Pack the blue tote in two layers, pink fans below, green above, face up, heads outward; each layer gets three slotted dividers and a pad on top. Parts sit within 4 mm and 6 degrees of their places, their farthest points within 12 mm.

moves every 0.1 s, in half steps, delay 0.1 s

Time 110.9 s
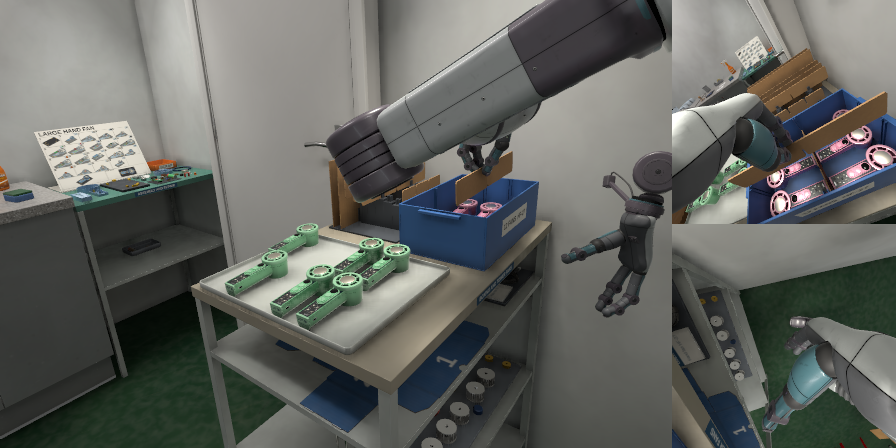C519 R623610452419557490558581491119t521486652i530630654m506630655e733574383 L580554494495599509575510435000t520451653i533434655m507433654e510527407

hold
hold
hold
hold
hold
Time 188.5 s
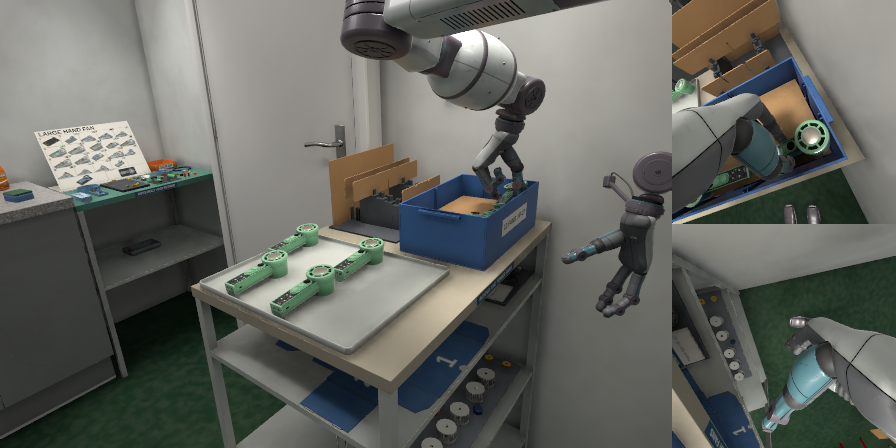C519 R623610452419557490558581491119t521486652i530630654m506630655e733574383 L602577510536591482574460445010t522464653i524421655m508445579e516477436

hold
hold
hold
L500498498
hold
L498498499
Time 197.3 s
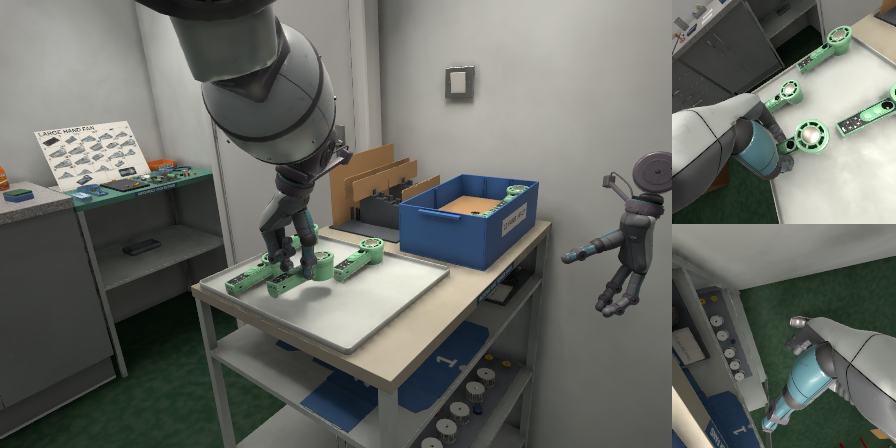C519 R623610452419557490558581491119t521486652i530630654m506630655e733574383 L475581433518597485577476441009t521462653i523419654m509446584e479469321

L539402534497544497500
L552422545497556495500e496470519
L558444552497562495500m500499498e493472539
L560462554497564497500e491476549
L562478553497566497500e491482558
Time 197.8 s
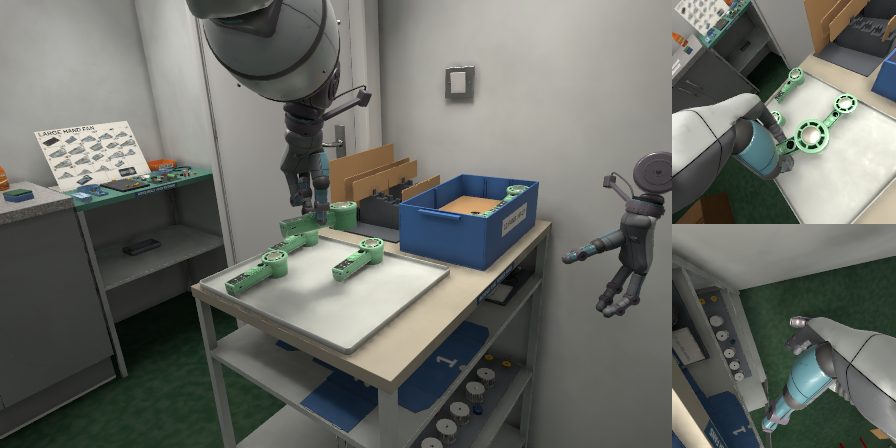C519 R623610452419557490558581491119t521486652i530630654m506630655e733574383 L485558442512597477546474415009t521462653i524419654m509446580e479462323

L562486551497566497500e491486568
L560492552497564497500e492488572
L561500549495564495500e494494578
L562498551497564497500e498494577
L561502549498564499500e499498582
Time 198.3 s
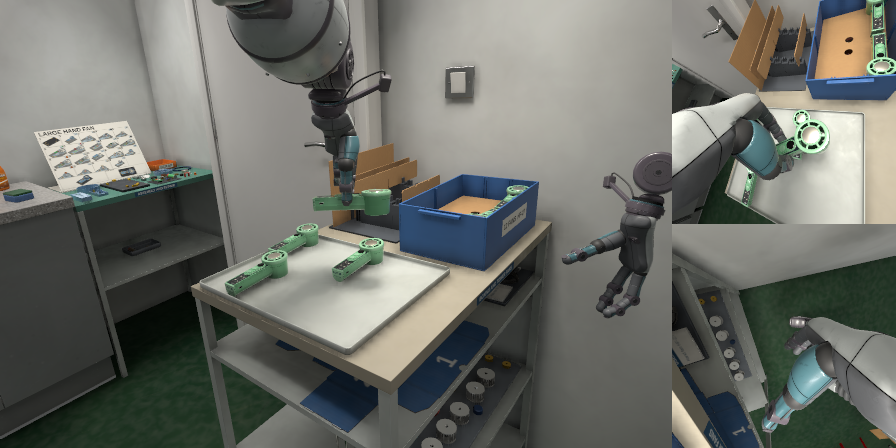C519 R623610452419557490558581491119t521486652i530630654m506630655e733574383 L501555455497595470489470405009t521462653i524419654m509445579e477459341

L563502549496564499500e502500586
L561502547496564499500e505504589
L561494547496564499500e511500588
L560502545496564499500e513506589
L561498547496564501500e517506588
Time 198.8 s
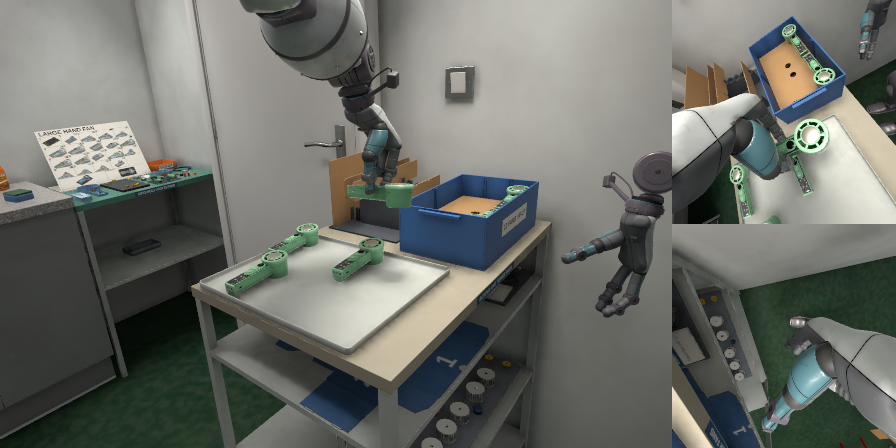C519 R623610452419557490558581491119t521486652i530630654m506630655e733574383 L517555468479594474438467429009t522462653i524419654m509445579e478458364

L560500545497564503500e519508590
L560498543497564503500e523506589
L560500543497564503500e527506588
L558498546499564502500e533504587
L558500544499564502500e536506584
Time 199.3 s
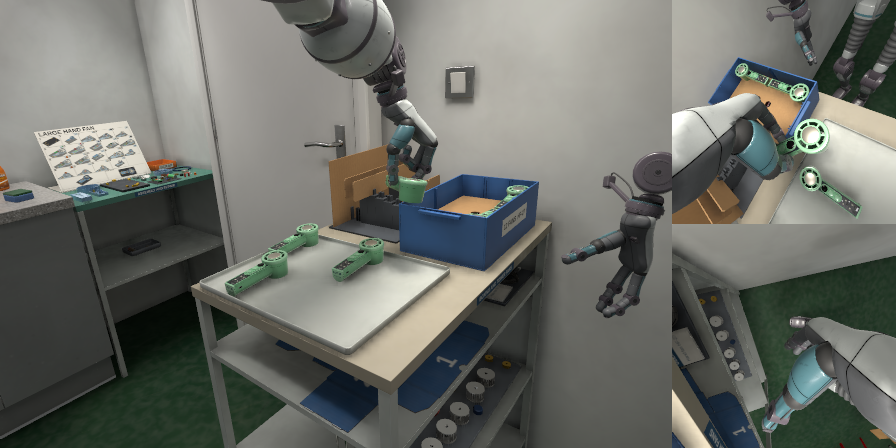C519 R623610452419557490558581491119t521486652i530630654m506630655e733574383 L532555481465593489410463478009t522462653i524419654m509445579e483460388

L558502544499562502500e538506581
L557506542499562504500e542506581
L555506542499562504500e543506576
L553506541501560504500e543504570
L545516533500550502500
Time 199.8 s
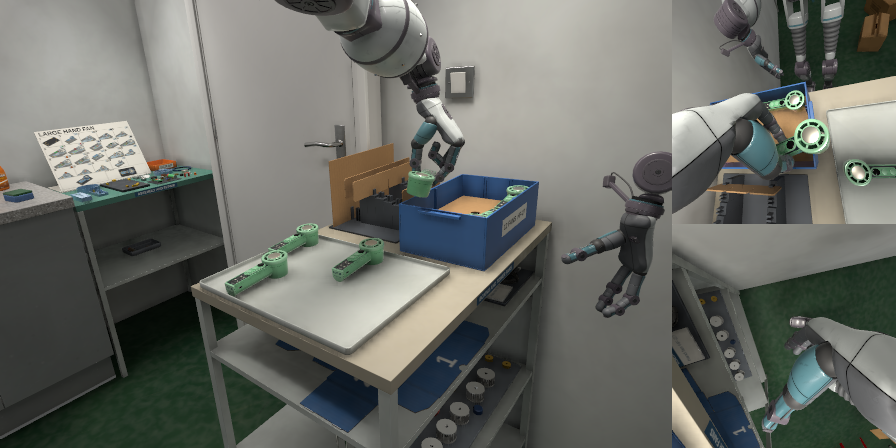C519 R623610452419557490558581491119t521486652i530630654m506630655e733574383 L548556494462592510414461533009t522462653i524419654m509445579e494462410

L530520524500534502500
L517518512500520502500
hold
hold
L500498500
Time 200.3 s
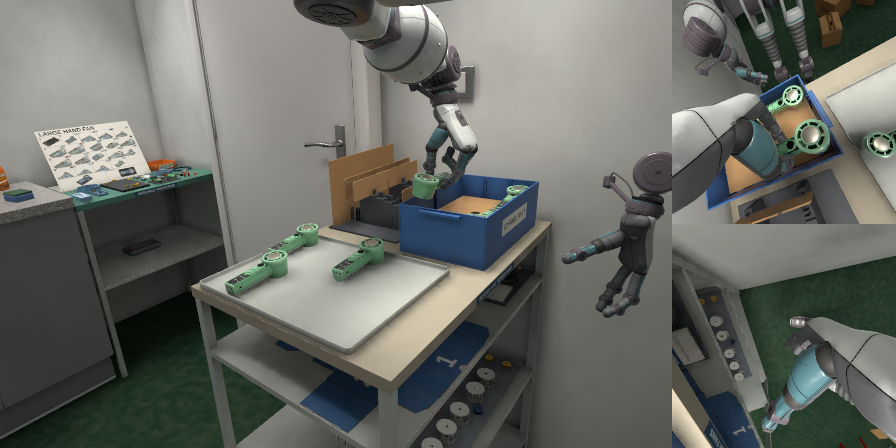C519 R623610452419557490558581491119t521486652i530630654m506630655e733574383 L555560500465591521428459556009t522462653i524419654m509445579e500465419

hold
hold
hold
L498516500499498504500
L496534501498496509500
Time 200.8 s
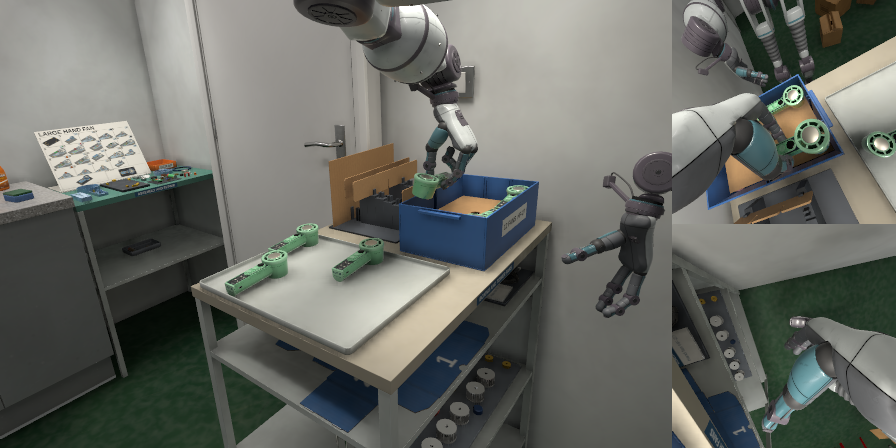C519 R623610452419557490558581491119t521486652i530630654m506630655e733574383 L555560500465591521428459556009t522462653i524419654m509445579e500465419

L498552500e510520516
L496558501500498502500e507524511
L496554499e505526505
L498540499e505522505
L500528498
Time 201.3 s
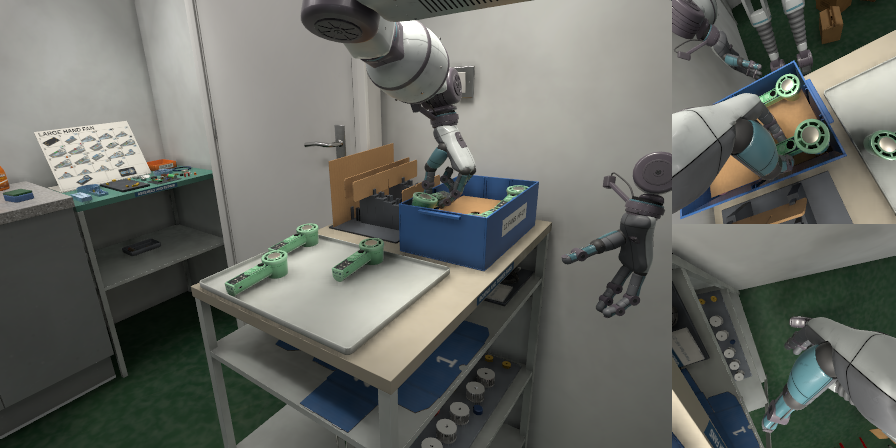C519 R623610452419557490558581491119t521486652i530630654m506630655e733574383 L554573500461590520428457554009t522462653i524419654m509445579e502470422

L500522498
L500508502
L500502500t503485496m500499500
hold
hold
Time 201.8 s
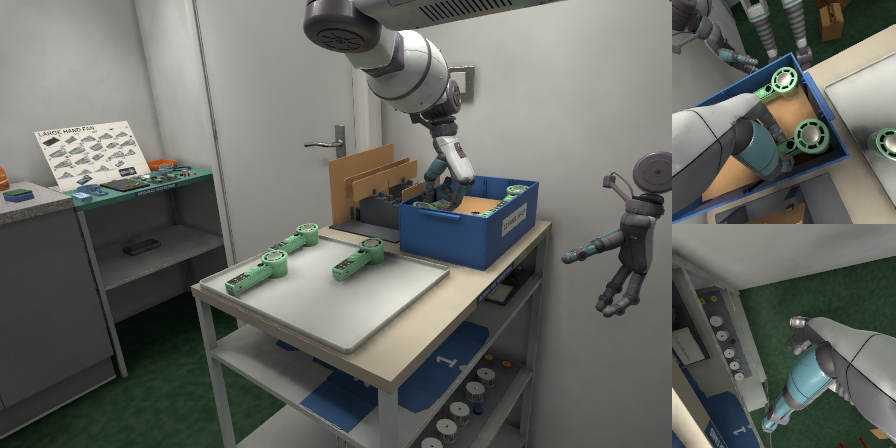C519 R623610452419557490558581491119t521486652i530630654m506630655e733574383 L554578500461590520428457554009t522462653i524419654m509445579e503473422

L500500500t501489497i501513496
Lt500496499i500504499
Lt499500500i501500500
Lt500501500i501500500
Lt500501500i501500500
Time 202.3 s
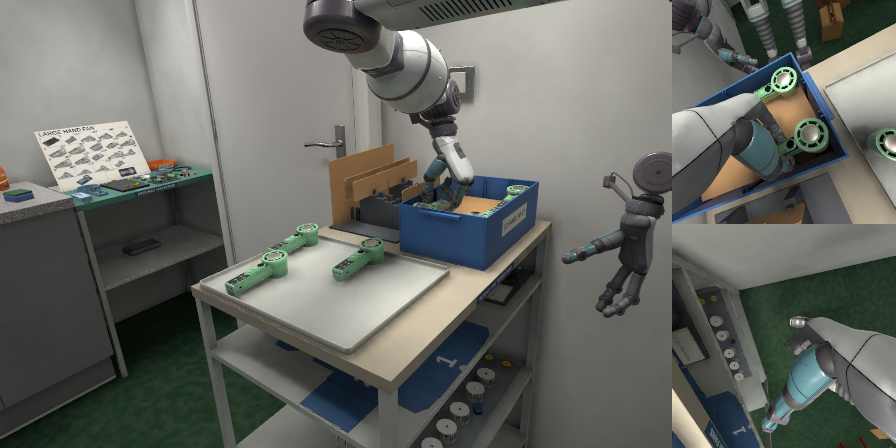C519 R623610452419557490558581491119t521486652i530630654m506630655e733574383 L554578500461590520428457554011t522463653i523418655m509444579e503474422

Lt500501500i500499500
Lt500501500
hold
L502500501i499500499
L514498509501500504500
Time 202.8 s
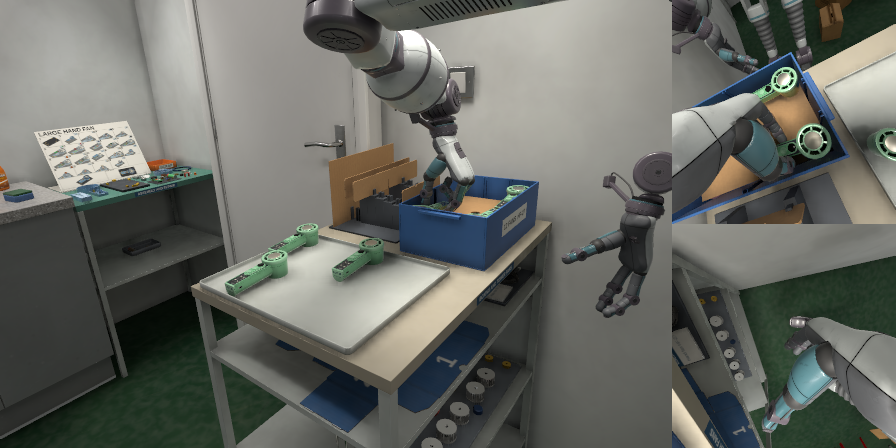C519 R623610452419557490558581491119t521486652i530630654m506630655e733574383 L554578500461590520428457554015t522466653i524416655m509444579e503473422

L528498516504500507500
L536496522506500507500
L535496525506502507500i500501500e526490531
L524496521504500507500t500501500m500501501
L511498520503500505500t500502500i500500501m500501506
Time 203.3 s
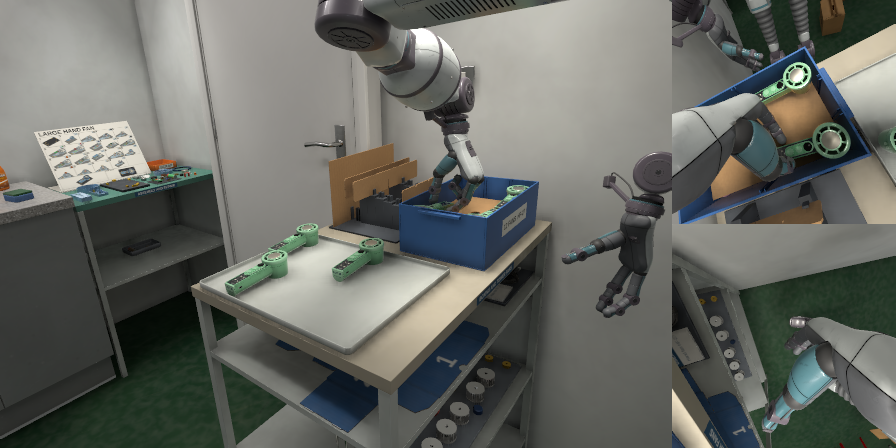C519 R623610452419557490558581491119t521486652i530630654m506630655e733574383 L560577505457587523431452553015t522465653i523416654m509444579e508472428

L496498517m500502509
L491498513m500501509
L491500506t500501500m500500503
L496498501m500500503
L501484498m500500502
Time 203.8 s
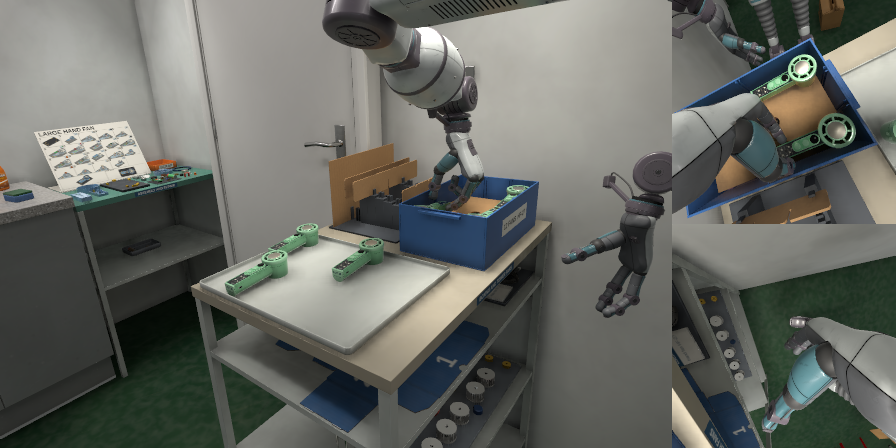C519 R623610452419557490558581491119t521486652i530630654m506630655e733574383 L560577509455586524432449552016t522467653i523416655m509446588e510472431

L505468497
L505448495m500499502e494466493
L498438490m500499502e489458486
L469438472499500494500e466462461
L437452451496502491500m500500501e444476431
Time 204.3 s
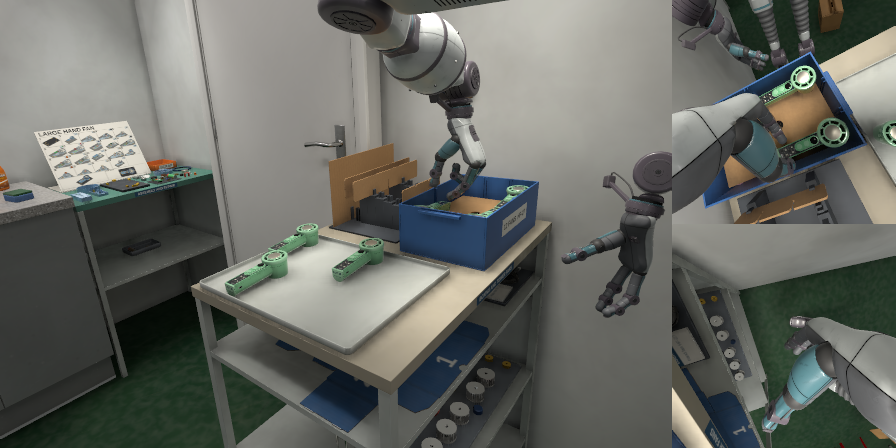C519 R623610452419557490558581491119t521486652i530630654m506630655e733574383 L561566508455586525432449552016t522468653i523416655m509446591e508465429

L414466440495502489500e434488415
L407478436495500487500e435496409
L408494432495500487500e441504407
L409494435495500487500e447504408
L409498435493500487500m500500501e456506412
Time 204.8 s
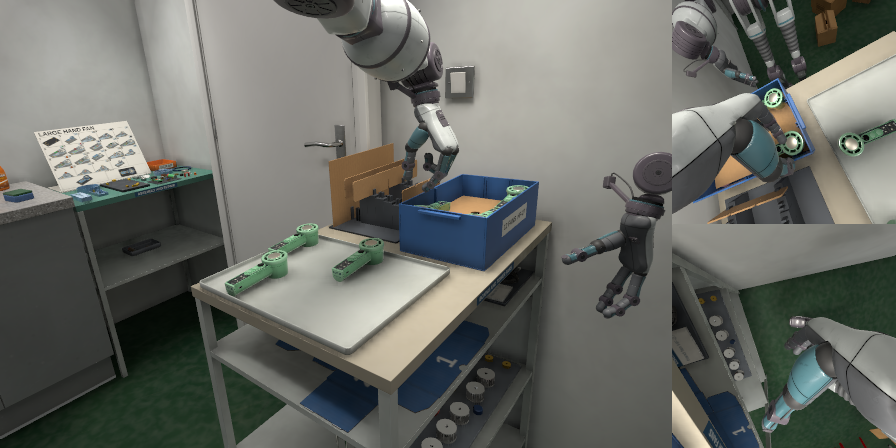C519 R623610452419557490558581491119t521486652i530630654m506630655e733574382 L540558492464591522428458555016t522468653i523416655m509446592e492462406

L409508435493502489500e461514415
L409514437495502489500e466514418
L413528436495500489500e472520424
L418544441495500489500e479526437
L429558451496500491500e486530452
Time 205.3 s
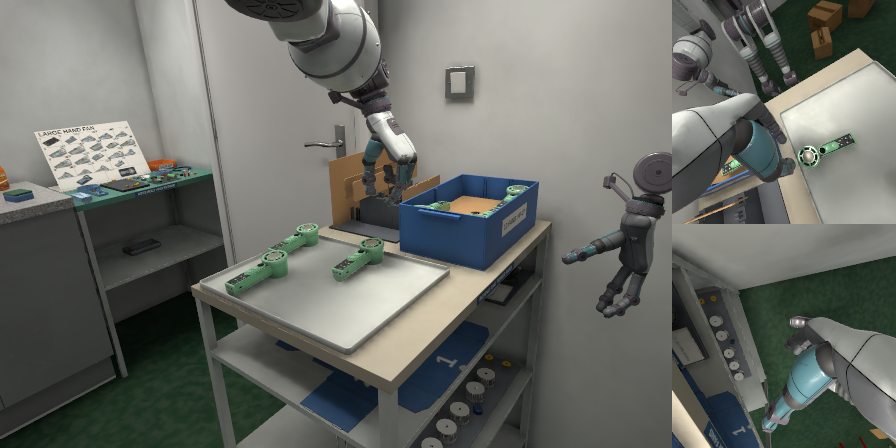C519 R623610452419557490558581491119t521486652i530630654m506630655e733574382 L516562474476595518424470557016t522468653i523416655m509446593e481466383

L448578463497500495500e494540475
L468582479498500499500e500540492
L486570491e503532505
L495554497500500500500e502524510
L500528500
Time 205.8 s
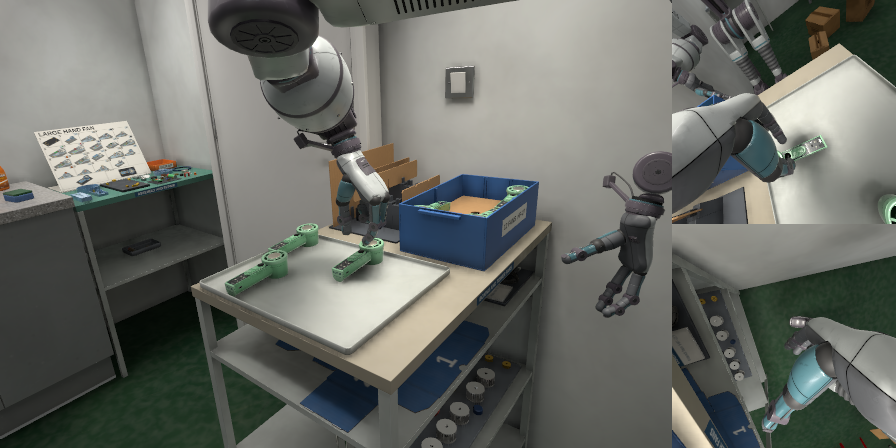C519 R623610452419557490558581491119t521486652i530630654m506630655e733574383 L504580465481597516422475558016t522468653i523416655m509446593e480476377

hold
hold
hold
hold
L500500500
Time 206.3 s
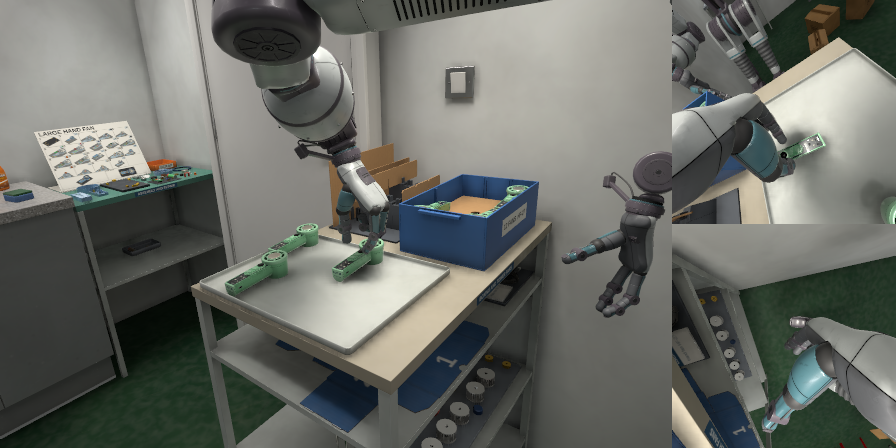C519 R623610452419557490558581491119t521486652i530630654m506630655e733574383 L504584465481597516422475558016t522468653i523416655m509446593e480477377

L500504500
L500518500
L500534500
L498542500
L500538500
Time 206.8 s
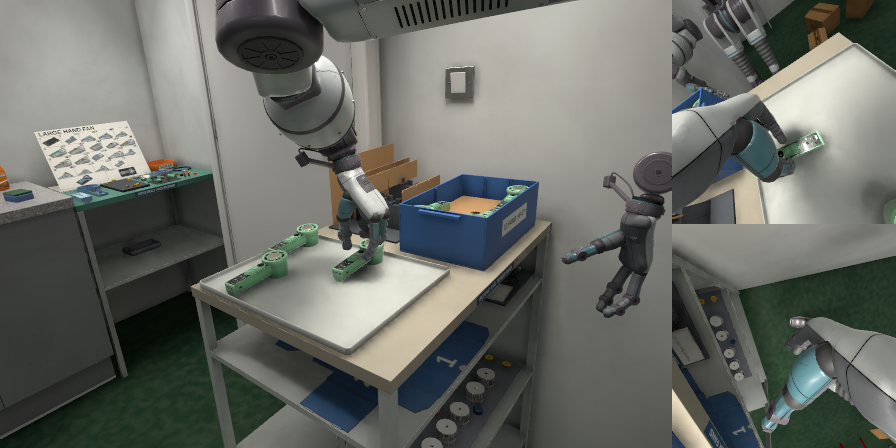C519 R623610452419557490558581491119t521486652i530630654m506630655e733574383 L504589465481597516422475558016t522468653i523416655m509446593e480479378

L500522500
L500508500
hold
hold
Lt500499500i500502500
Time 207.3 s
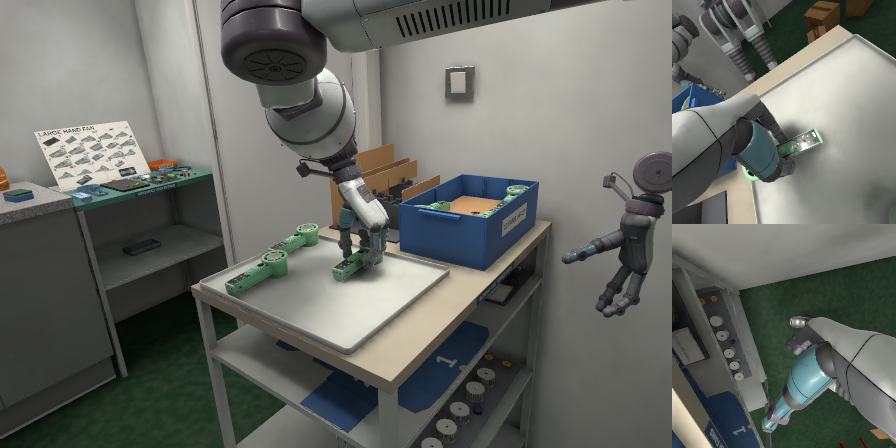C519 R623610452419557490558581491119t521486652i530630654m506630655e733574383 L504593465481597516423475558016t522468653i523416655m509446593e481483379

Lt500496500i501505500
Li501505500
Lt499496500i500506500
Lt500496499i500506498m500500499
Lt501489497i502512496m500501496
L500496500t502483495i503517494
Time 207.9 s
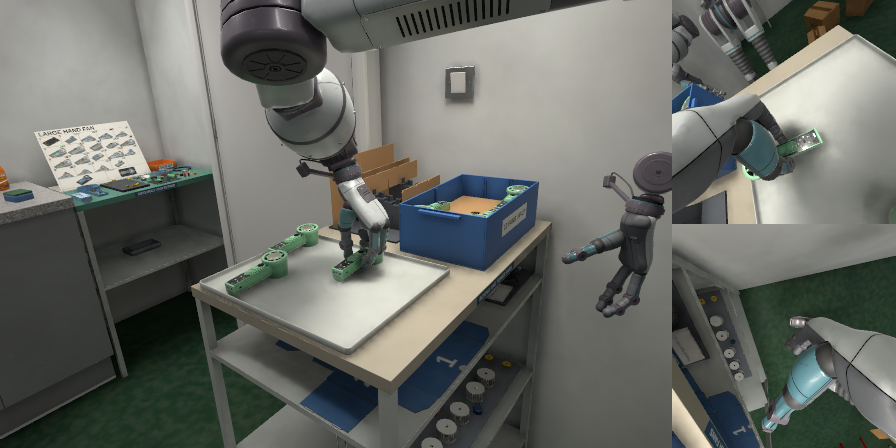C519 R623610452419557490558581491119t521486652i530630654m506630655e733574383 L504593465481597516422475558012t521466653i523420655m509446593e481482379

L500480500m500500496e500484498
L500458500m500500496e497474495
L502430501m500500496e495464487
L507414503m500500496e492460485
L516398515e496452493
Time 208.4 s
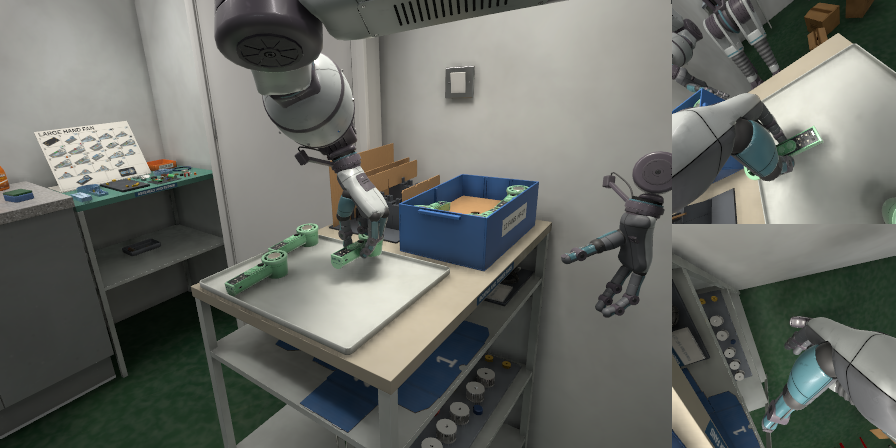C519 R623610452419557490558581491119t521486652i530630654m506630655e733574383 L504585465481597516423475558010t522464652i524421655m509446586e480478377

L528400522502500500500m500500496e499456504
L544404537e505458519
L559420548502500501500m500500497e511466537
L570436559504502501500m500499498e516472552
L579450565504502501500e521478561
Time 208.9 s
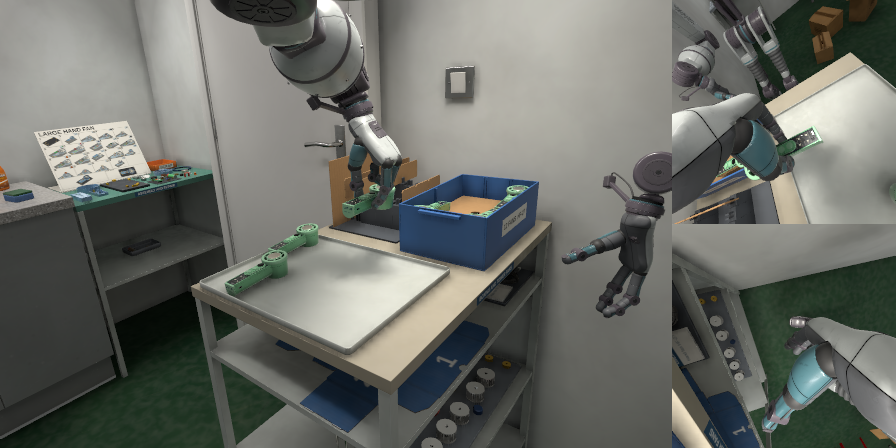C519 R623610452419557490558581491119t521486652i530630654m506630655e733574383 L513559473480596518423473557010t522464652i524421655m509446581e481466380

L582466569507500503500m500498498e524484568
L585474570507500503500e529488571
L587486570506500501500e534494574
L587492570506500501500e537498578
L587498572507502503500e541502577
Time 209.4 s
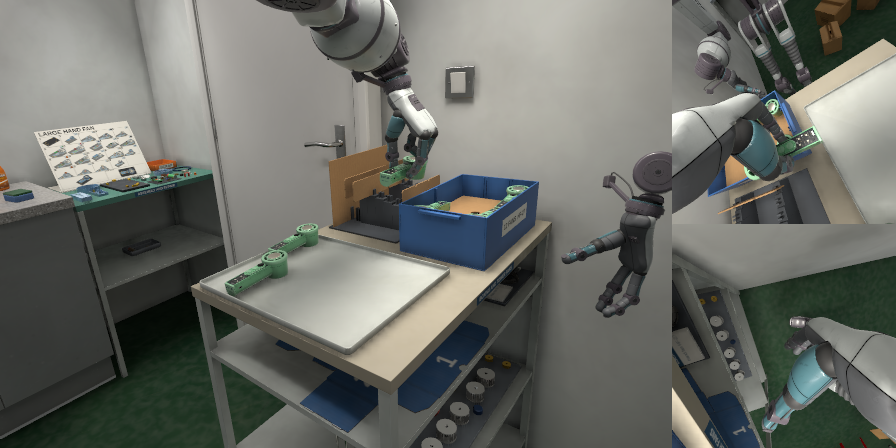C519 R623610452419557490558581491119t521486652i530630654m506630655e733574383 L535550492478595523424469556011t522464652i524421655m509444578e488462399

L587500572509502502500e545504578
L589500571509500502500e549502575
L588506569506500501500e553506576
L588508569506500501500e559508574
L585510570509500502500e562508570
